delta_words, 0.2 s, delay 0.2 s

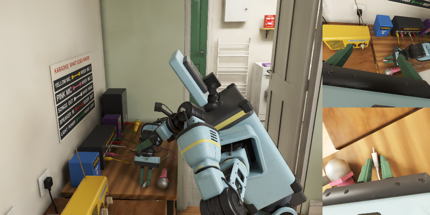R -86 710 1137, -12 90 -43, -96 1 28, 22. L -53 415 953, -71 59 39, 42 -9 90, 110. Base. Camera 725, 0 29 96, 100 1 0

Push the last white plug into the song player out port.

R down 3 close 22 L right 0 B500500500
